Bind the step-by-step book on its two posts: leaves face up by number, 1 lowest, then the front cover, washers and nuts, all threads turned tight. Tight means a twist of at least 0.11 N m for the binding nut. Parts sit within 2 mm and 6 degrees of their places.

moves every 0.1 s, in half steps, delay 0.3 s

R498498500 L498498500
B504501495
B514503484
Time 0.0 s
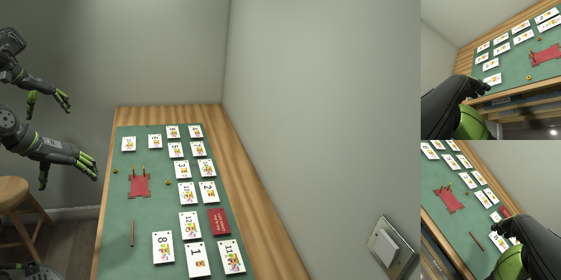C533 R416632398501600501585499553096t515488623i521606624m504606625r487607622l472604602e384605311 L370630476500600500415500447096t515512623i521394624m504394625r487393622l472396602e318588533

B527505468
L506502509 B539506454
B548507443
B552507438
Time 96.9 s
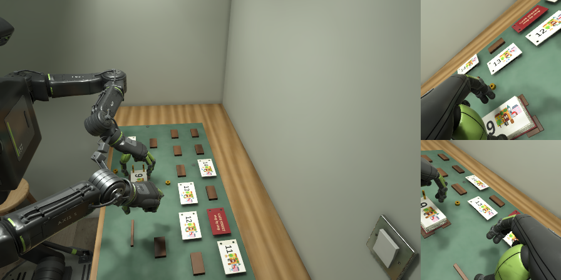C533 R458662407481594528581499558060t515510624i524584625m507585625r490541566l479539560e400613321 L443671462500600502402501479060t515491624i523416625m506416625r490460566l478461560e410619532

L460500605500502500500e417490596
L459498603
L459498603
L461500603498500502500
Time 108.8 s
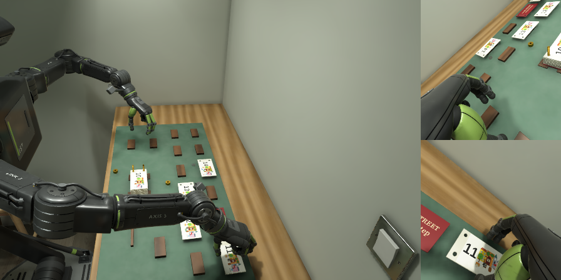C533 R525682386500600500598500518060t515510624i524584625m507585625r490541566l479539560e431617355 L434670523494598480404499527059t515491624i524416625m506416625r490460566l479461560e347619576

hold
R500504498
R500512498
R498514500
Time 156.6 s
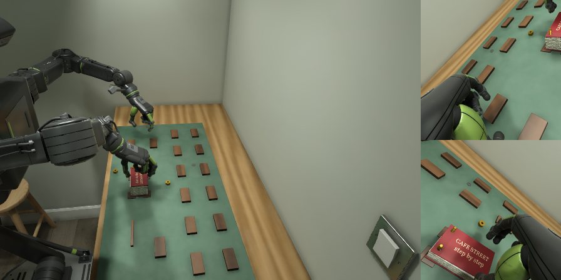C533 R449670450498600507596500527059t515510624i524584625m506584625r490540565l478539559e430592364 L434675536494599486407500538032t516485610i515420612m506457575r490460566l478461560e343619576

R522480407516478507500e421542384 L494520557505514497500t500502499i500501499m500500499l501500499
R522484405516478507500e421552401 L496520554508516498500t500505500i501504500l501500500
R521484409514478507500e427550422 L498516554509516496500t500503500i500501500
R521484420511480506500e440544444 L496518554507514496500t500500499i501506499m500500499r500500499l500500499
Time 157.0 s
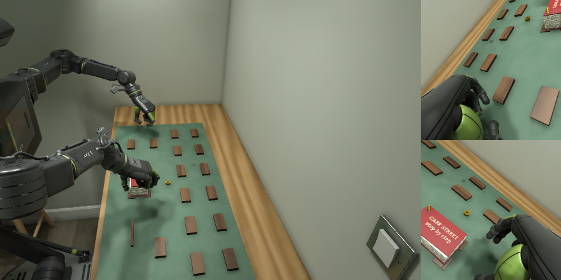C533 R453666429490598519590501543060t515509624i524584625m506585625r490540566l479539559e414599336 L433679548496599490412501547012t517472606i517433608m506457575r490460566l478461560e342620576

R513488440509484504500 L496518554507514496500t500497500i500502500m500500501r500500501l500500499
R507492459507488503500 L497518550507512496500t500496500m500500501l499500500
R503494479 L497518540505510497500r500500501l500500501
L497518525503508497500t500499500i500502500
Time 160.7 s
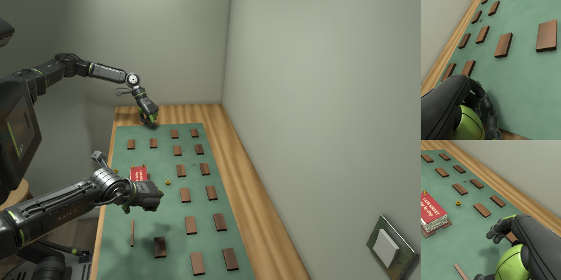C533 R458662407481594528581499559060t515509624i524584625m506585625r490540566l479539559e400609322 L433689569499600499422500563003t518467606i519441608m506457566r490459559l479460553e345623576

L503480401500502500500
L504482397500504500500
L504486397
L504486397500502500500
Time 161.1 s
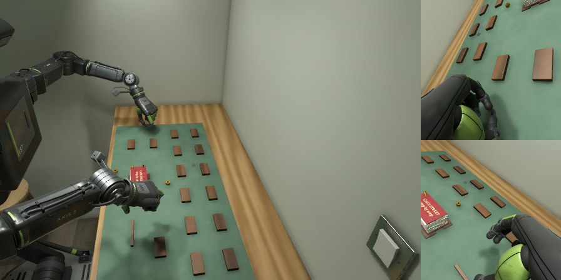C533 R458662407481594529581499559060t515509624i524584625m506585625r490540566l479539559e399609321 L434684551499600500423500564003t518467606i519441608m506456564r490459558l478459552e345621576

L502484399500502500500
L502484397e546490494
L502484397498502500500
L504484397498504500500
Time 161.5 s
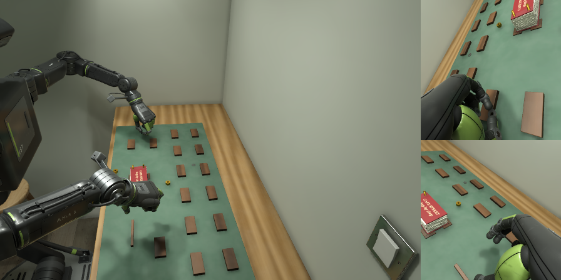C533 R458662407481594529581499559060t515509624i524584625m506585625r490540566l479539559e399609321 L435682529499600500425499566003t518467606i519441608m506456564r490459558l478459552e351620575

L502486399
L502484399500502498500
L504484397500502498500e575492469
L504484397500502500500e582490461
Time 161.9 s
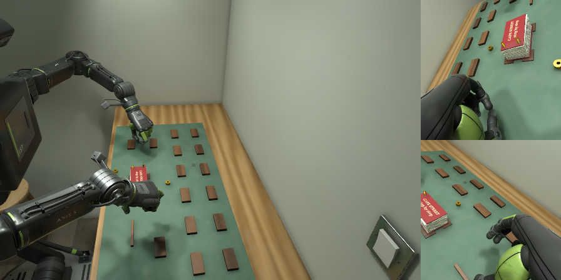C533 R458662407481594529581499559060t515509624i524584625m506585625r490540566l479539559e400609321 L436679506499600500426499567003t518467606i519441608m506456564r490459558l478459552e363619572

L503486401500502500500e577490458
L501488412
L500490424498502500500
L501500449
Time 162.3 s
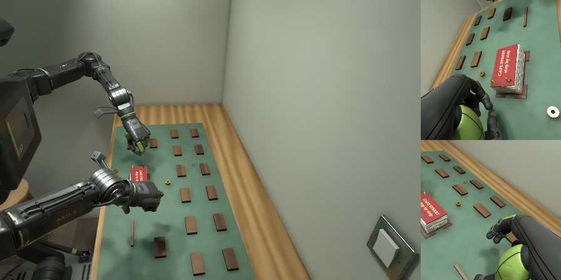C533 R458662407481594529581499559060t515509624i524584625m506585625r490540566l479539559e399609321 L437676484499600501427499568003t518467606i519441608m506456564r490459558l478459552e380617564

L499516478
L496512493
hold
hold
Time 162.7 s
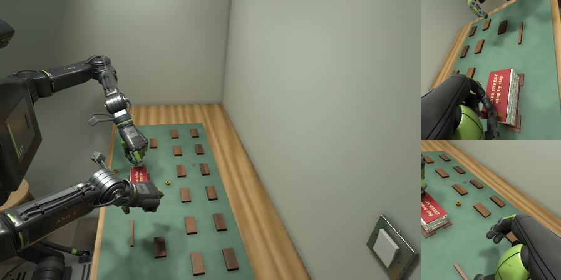C533 R458662407481594529581499559060t515509624i524584625m506585625r490540566l479539559e399610321 L438676472499600500428499569003t518467606i519441608m506456564r490459558l478459552e389618558

L498498502
hold
L498502502
L499504504
L499506504502500500500
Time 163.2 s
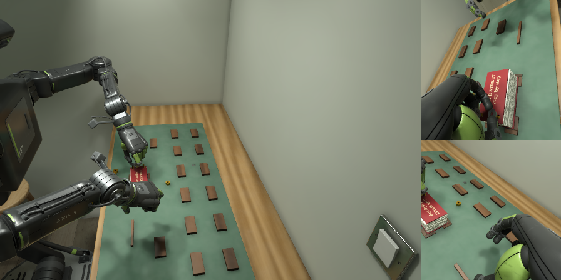C533 R458662407481594529581499559060t515509624i524584625m506585625r490540566l479539559e399610321 L437677471499600500428499569003t518467606i519441608m506456564r490459558l478459552e390618558

L498508502
L496506501
hold
hold
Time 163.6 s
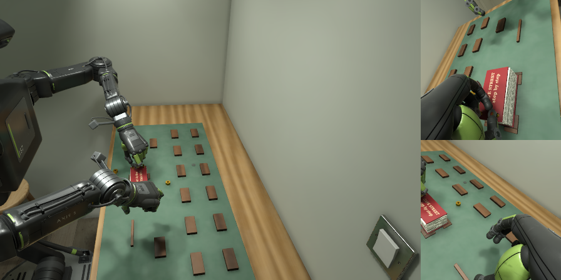C533 R458662407481594529581499559060t515509624i524584625m506585625r490540566l479539559e399610321 L438679472499600501428499569003t518467606i519441608m506456564r490459558l478459552e390619558

hold
hold
hold
L499498504
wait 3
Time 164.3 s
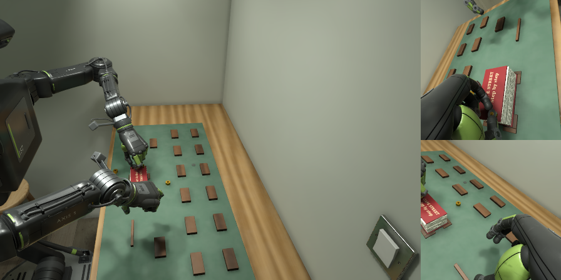C533 R458662407481594529581499559060t515509624i524584625m506585625r490540566l479539559e399610321 L437679472499600501428499569003t518466606i519441608m506456564r490459558l478459552e390619558

Re502488502 L497508503
L497516503
L498512502
hold
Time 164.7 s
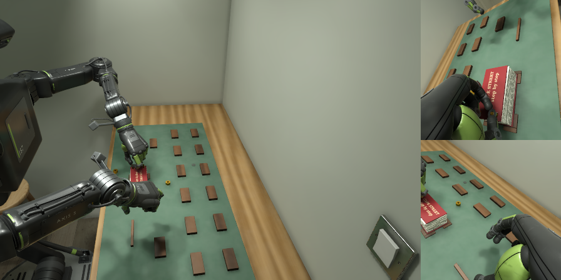C533 R458662407481594529581499559060t515509624i524584625m506585625r490540566l479539559e399609321 L437679472499600501428499569003t518466606i519441608m506456564r490459558l478459552e390619558

hold
L496498501
Lt500497499i500505497r500499499
Lt500498499i500504498
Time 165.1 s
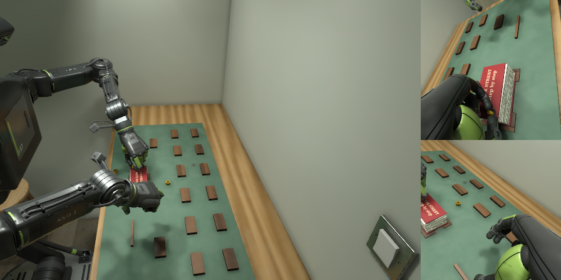C533 R458662407481594529581499559060t515509624i524584625m506585625r490540566l479539559e399608322 L437682472499600501428499569003t518466606i519441608m506456564r490459558l478459552e390620558

Lt500499500i500501500r500499500
Lt500501500i500499500r500501501
Lt500504501i500496500
Lt500504500i500496500
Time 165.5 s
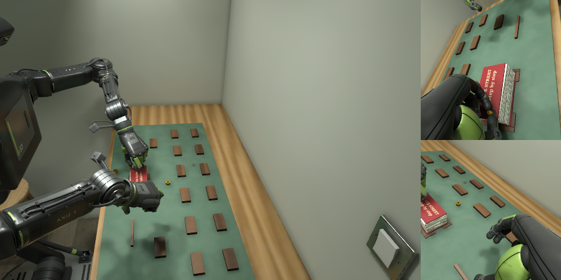C533 R458662407481594529581499559060t515509624i524584625m506585625r490540566l479539559e399608321 L437682472499600501428499569003t518466606i518441608m506456564r490458557l478459552e390620558

Li500496500m500501504r500500502l500502502
Lm500501507r500501504l501502503
Lm500501507l501502503
L500496502m500500506l500501505
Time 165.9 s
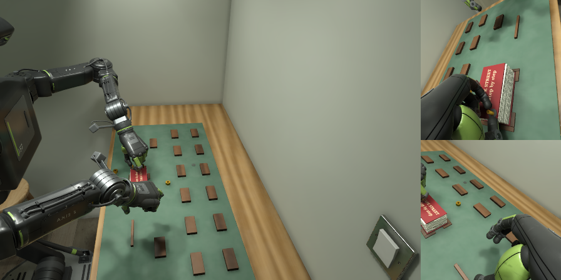C533 R458662407481594529581499559060t515509624i524584625m506585625r490540566l479539559e399608321 L437682472499600501428499569008t518470606i518437608m506456564r490459558l478459552e390620558

L503480503r500500502l500500504
L512466508r500500502
L537470520500506500500r500500502
L565482533500510500500r500500502
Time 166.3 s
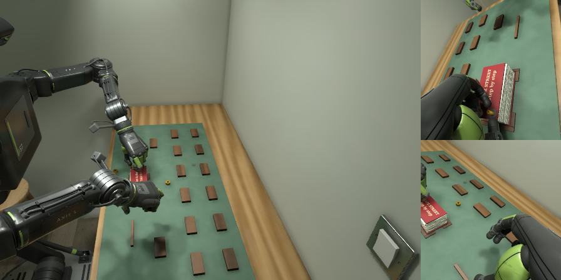C533 R458662407481594529581499559060t515509624i524584625m506585625r490540566l479539559e399608321 L437681472499600501428499569009t518470606i518436608m506457573r490460562l479461557e390619558

L582496539498512500500r500500502
L588506544498514500500
L588510544500514498500
L588512544502512498500e528520471
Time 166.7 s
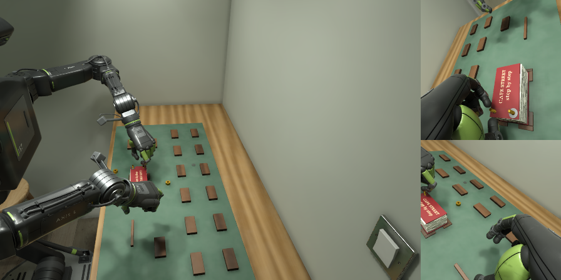C533 R458662407481594529581499559060t515509624i524584625m506585625r490540566l479539559e400608322 L448676477499600501431499573009t518470606i518436608m506457574r490460565l479461559e391617557

L588510544502512498500e536522461
L590510546500514498500e543522452
L585514543500514498500
L580512539502512498500
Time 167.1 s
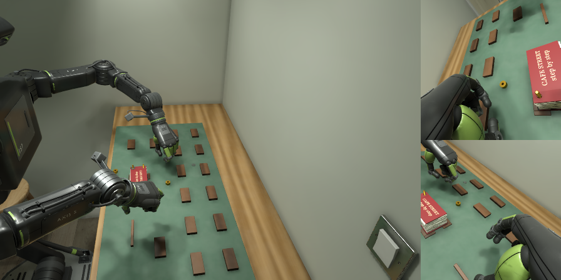C533 R458662407481594529581499559060t515509624i524584625m506585625r490540566l479539559e400608321 L468679487499600500439499579009t518470606i518436608m506457574r490460566l479461559e397622550

L561520534502510498500
L543532525
L524538517
L510536510
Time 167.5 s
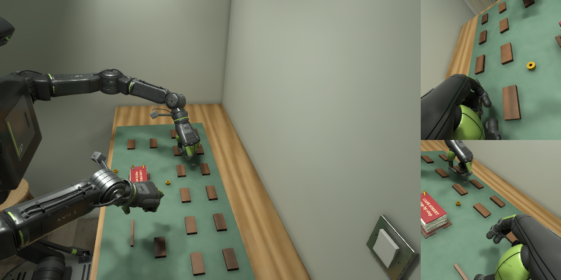C533 R458662407481594529581499559060t515509624i524584625m506585625r490540566l479539559e399608321 L487682495499600500447499585009t518470606i518436608m506457574r490460566l479461559e407627537

L501520504
L498506502500500500500
hold
hold
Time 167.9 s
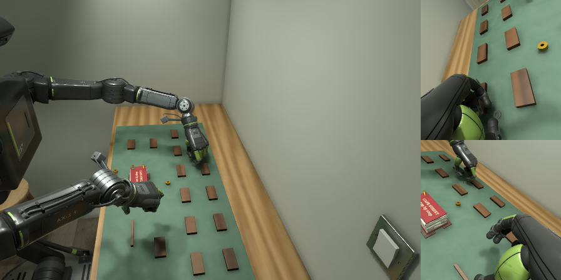C533 R458662407481594529581499559060t515509624i524584625m506585625r490540566l479539559e399608321 L492690498499600500448500586009t518470606i518436608m506457574r490460566l479461559e409632531

L499506496
L499516494
L499518496
L498514500
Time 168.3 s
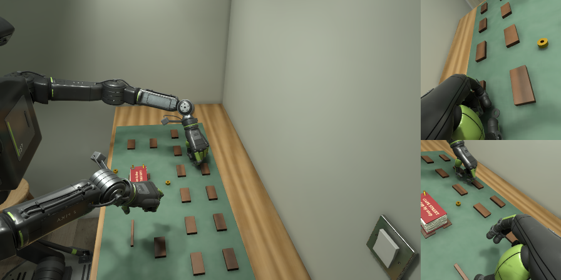C533 R458662407481594529581499559060t515509624i524584625m506585625r490540566l479539559e399608321 L492690498499600500448500586009t518470606i518436608m506457574r490460566l479461559e410632529

L498506500
Li499500500
hold
L497502503
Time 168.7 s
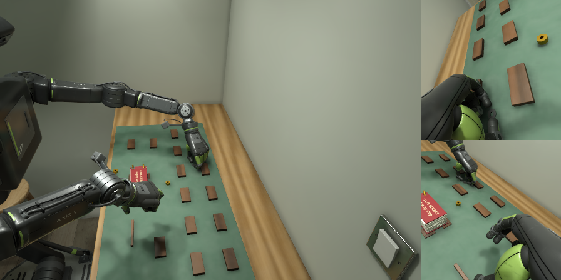C533 R458662407481594529581499559060t515509624i524584625m506585625r490540566l479539559e399608321 L493694497499600500448500586009t518470606i518436607m506457574r490460566l479461559e410634528

Lt500495500i500504501
hold
hold
Lt500498500i501505500
Li501505500
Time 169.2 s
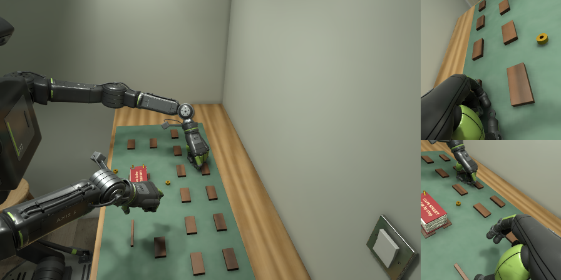C533 R458662407481594529581499559060t515509624i524584625m506585625r490540566l479539559e399608321 L493694496499600500448500586006t518468606i518437608m506457574r490460566l479461559e410634527

Lt500499500i501505500
Lt500501499i500502499
Lt500498498i500503498m500500497r500500497l500500498
Ll501500497
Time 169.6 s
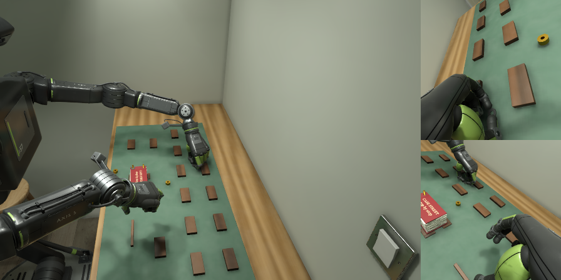C533 R458662407481594529581499559060t515509624i524584625m506585625r490540566l479539559e399608321 L493694496499600500448500586002t518466607i518440608m506457574r490460566l479461559e410634527

Lt500496498i500504499m500500497r500500497
Lm500500497r500500497l501499498
Li501504499m500500497r500500497l500500498
L495500505m500500497r500500497l500500498
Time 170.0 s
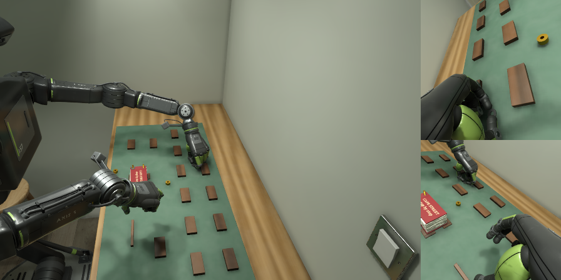C533 R458662407481594529581499559060t515509624i524584625m506585625r490540566l479539559e399608321 L493694496499600500448500586002t518466606i518440607m506457571r490460563l479461557e410634527

L495494505m500500497r500499497l500500498
L497486503
L498474500
L493466497t500497499m500499498r500499499l500499499
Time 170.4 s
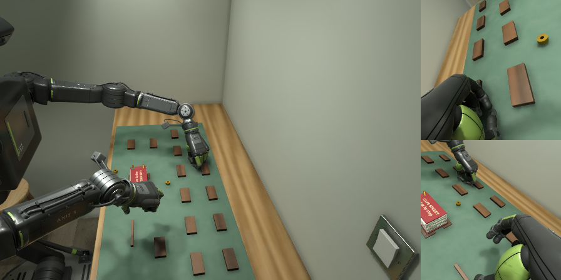C533 R458662407481594529581499559060t515509624i524584625m506585625r490540566l479539559e399608321 L493694497499600500448500586002t518466606i518440608m506457567r490460560l479460554e410634528

L475462489502496500500t500499500i500503499m500499500e481474543
L452464480500492500500m500500501r500499501l500500501e470472566
L432470470500490500500m500500502e462472570
L418472461500488500500t500497499m500500502e457470567
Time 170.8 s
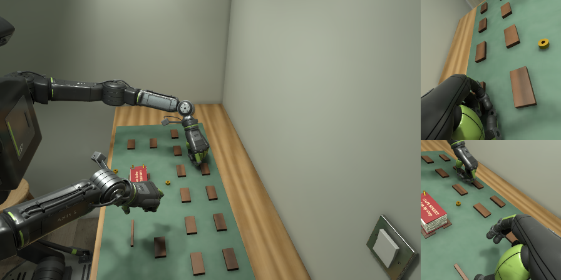C533 R458662407481594529581499559060t515509624i524584625m506585625r490540566l479539559e399608321 L492689496499600501448499585002t518466606i519441608m506456565r490459558l478460553e408630533

L410472454498486500500r500500501e458466559
L408474453498486500500t501496498i501503498e463462547
L408474453498486500500i501504498m500500499
L408474453498486502500t501495498r499500499l500499499
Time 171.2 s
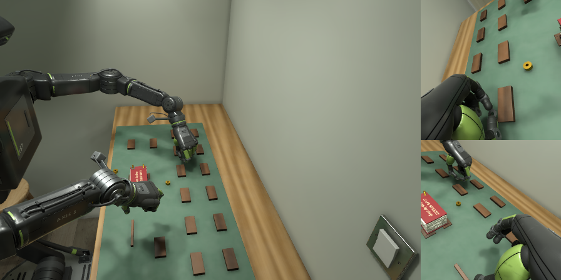C533 R458662407481594529581499559060t515509624i524584625m506585625r490540566l479539559e399608321 L476682489500600501441499580003t518466607i518441608m506456567r490458559l478460554e399623548

L415474457498486502500m500500498r499499498
L424480464500486502500l500499498
L445492473500490500500
L468508485498496500500m500499499r500500499
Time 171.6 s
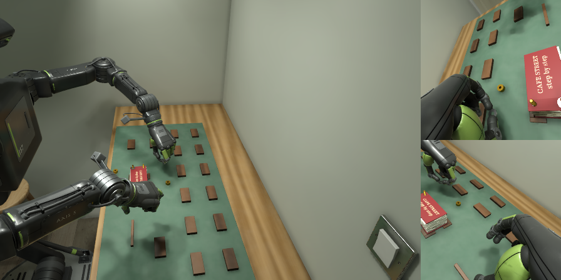C533 R458662407481594529581499559060t515509624i524584625m506585625r490540566l479539559e399609321 L457677479500600501432499574003t518466607i519441608m506456566r490458559l478459554e393615555

L485512495
hold
Lt500496498
Lt500497499i500503499m500501501r500500501l501500501
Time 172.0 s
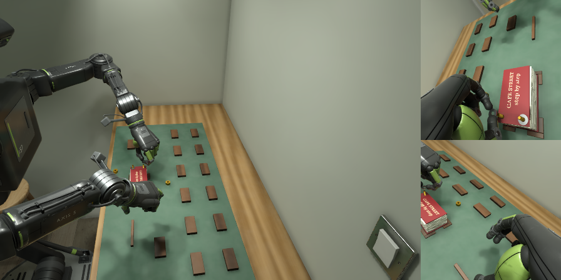C533 R458662407481594529581499559060t515509624i524584625m506585625r490540566l479539559e399609321 L447677474500600501428500569003t518466607i519441608m506455565r490458558l478459552e392615556

Lm500501502
L498500500r500501502l501501502
L498502502m500500502
L498506502
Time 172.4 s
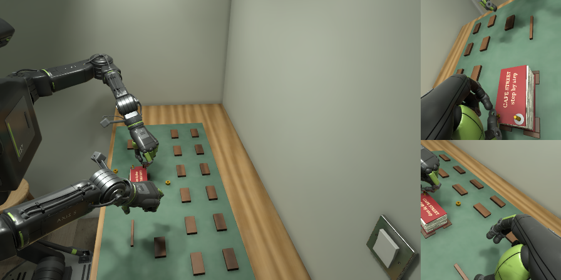C533 R458662407481594529581499559060t515509624i524584625m506585625r490540566l479539559e399609321 L447677474500600500428499569002t518466607i518441608m506456566r490458558l478459553e392615556

L498510502
hold
L498502500
hold
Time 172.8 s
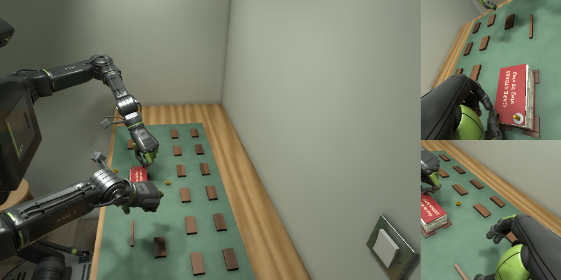C533 R458662407481594529581499559060t515509624i524584625m506585625r490540566l479539559e399609321 L447679474499600500428499569002t518466607i518441609m507456567r490459560l479460554e392616556

hold
L498490502
L498484502
L498488500
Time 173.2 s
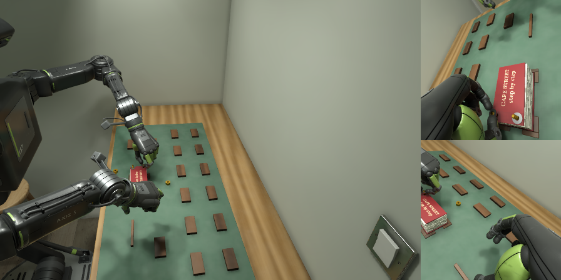C533 R458662407481594529581499559060t515509624i524584625m506585625r490540566l479539559e399609321 L447679474499600500428499569002t518466607i518441609m507456567r490459560l479460554e392616556

hold
hold
hold
hold
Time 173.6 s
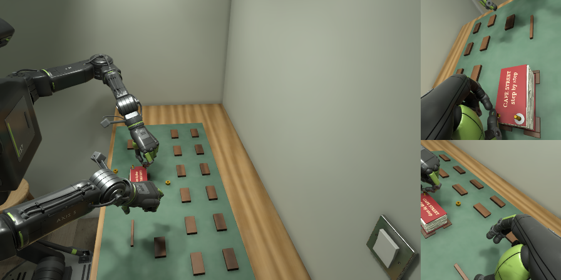C533 R458662407481594529581499559060t515509624i524584625m506585625r490540566l479539559e399609321 L447677474500600500428499569002t518466607i518441609m507456567r490459560l479460554e392615556

L498500502
L498506502
L498510502
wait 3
L496490501
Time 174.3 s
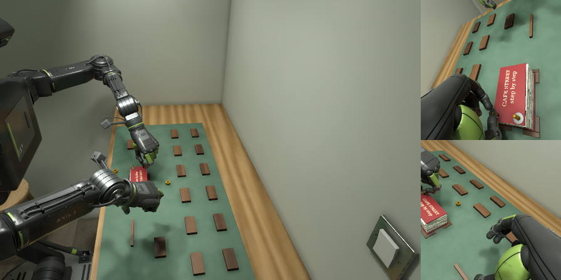C533 R458662407481594529581499559060t515509624i524584625m506585625r490540566l479539559e399609321 L447679474499600500428499569002t518466607i518441609m507456567r490459560l479460554e392616556

L496486501
L498488500
hold
hold
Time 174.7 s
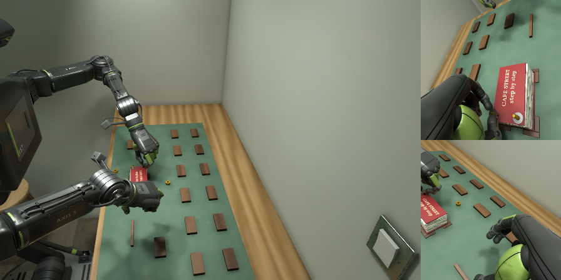C533 R458662407481594529581499559060t515509624i524584625m506585625r490540566l479539559e399609321 L447678474500600500428499569002t518466607i518441609m507456567r490459560l479460554e392616556

hold
L498500502
L499502504
L499506504
L498508502
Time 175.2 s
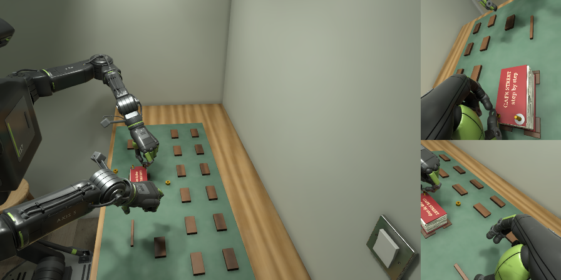C533 R458662407481594529581499559060t515509624i524584625m506585625r490540566l479539559e399609321 L447677474500600500428499569002t518466607i518441609m507456567r490459560l479460554e392616556

L498506500
hold
hold
hold
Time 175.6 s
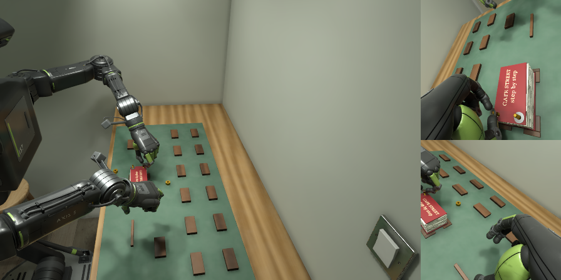C533 R458662407481594529581499559060t515509624i524584625m506585625r490540566l479539559e399609321 L447679474499600500428499569002t518466607i518441609m507456567r490459560l479460554e392616556

L498506500e503494497
L498516500e503500497
Le503508497
L496504501
hold
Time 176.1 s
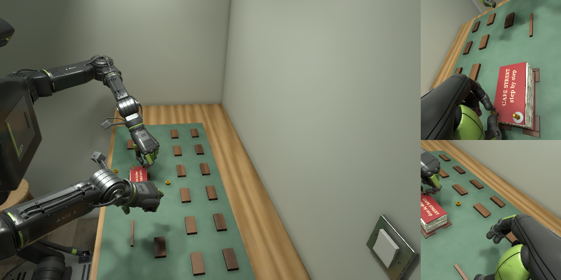C533 R458662407481594529581499559060t515509624i524584625m506585625r490540566l479539559e399608321 L447681474500600500428500569002t518466607i518441609m507456567r490459560l479460554e392616555

hold
R500504518498498498500t500506500i500494500m500494500 Lt500498499r500500501
R507510539495496495500t500512500i500488500m500488500 L498494502t500499500i500501500r500500501
R512516565492492492500t500512500i500488500m500488500 L497478507t500501500i500499500r500500499
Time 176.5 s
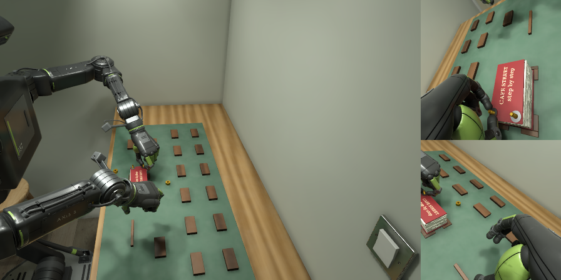C533 R458662407481594529581499559060t515509624i524584625m506585625r490540566l479539559e400608322 L447682474500600500428499569002t518466607i518441609m507456567r490459560l479460554e392617555

R514522583490490490500t500503500i500497500m500497500 L494462518500498500500t500504500i499497500r500500499
R515524593487488489500t500504499i500498499m500498499r500500499 L486462546497488503500t500505501i499494500m500500501r500501500
R515526597487488489500t500503500i500497500m500496500r501500500 L480470576491476506500t500503500m500501503r500501503l500500502
R514526599489488486500r500500501 L474478596489472507500i500498499m500501505r500501505
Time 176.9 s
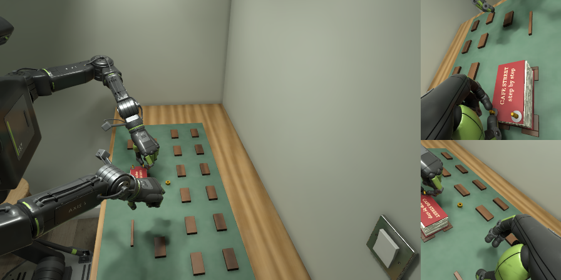C533 R461666417483596523578498562038t515520624i524573625m506573625r490540566l479539559e411604331 L447679475500600500428500569002t518466607i518441609m507456567r490459560l479460554e391615557

R516528599489488486500t501500500i500501500m500500501r500500501e563490599 L472484605489470507500m500500505e407498553
R517526595489488488500t501507499i500497500m500497499r500500499l500500499e556494602 L472488605489470507500l500500502e403498544
R517526595489488488500t500499500i500501500m500499500r500500499l500500501e548502606 L470490605489470507500r500500502e404504538
R516526589489488486500t500505499i500497500m500496499l501500500e539508602 L473490600489472507500m500500501l500500502e410506528
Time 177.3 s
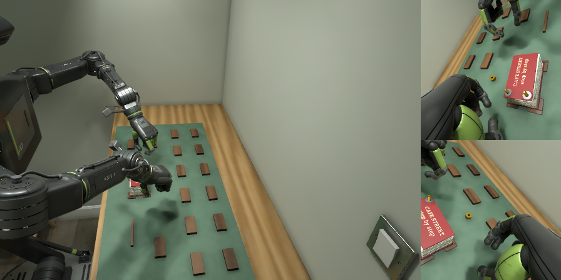C533 R465672438490599513572498570033t515523624i524570625m506570625r490540566l479539559e427601351 L443673492496600494417500556008t518470607i518436608m507457571r490460563l478460556e373614568

R513528579489488488500t499499500i500499500m500501500r500500501l500500501e529512594 L476490593491474506500
R510526553494494491500i500499500 L481490570493480506500
R506526525497498497500t500498501 L486494546495486503500l501501501
R503516505 L492496520
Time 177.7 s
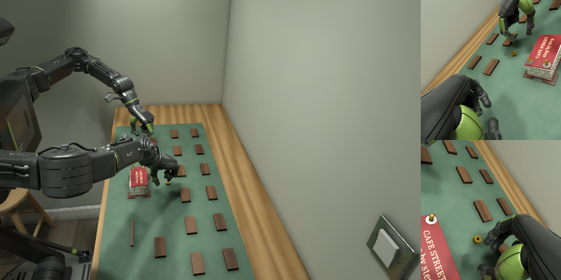C533 R469678459498600503565499576028t515526624i524569625m506568625r490540566l479539559e435602373 L437671515494598484407500536008t518470607i518436608m507457574r490460566l478460558e353615575

R500504498
hold
L500498498
R500500498
